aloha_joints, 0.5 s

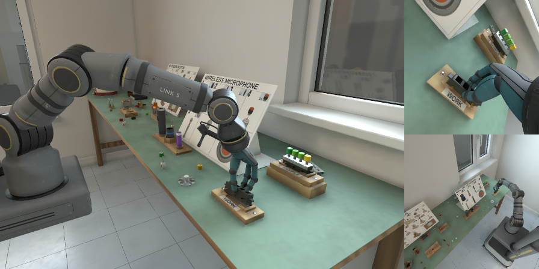R joints 56 47 26 67 -11 50 -35, 491 -341 47, -28 -7 -96, 96 -5 -27, 14, tips 12 25 105, 17 51 106, 4 52 106. Torso joints 434. Base. Camera 129 -768 379, 49 81 -33, 86 -52 -1
[0.985, 0.814, 0.446, 1.174, -0.193, 0.870, -0.616, 0.17, 0.012, 0.025, 0.105, 0.017, 0.051, 0.106, 0.004, 0.052, 0.106, 0.434, 0.000, 0.000, 0.000]

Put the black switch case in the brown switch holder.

[1.042, 0.871, 0.506, 1.116, -0.134, 0.915, -0.669, 0.00, 0.015, 0.045, 0.098, 0.017, 0.038, 0.102, 0.004, 0.045, 0.102, 0.433, 0.000, 0.000, 0.000]
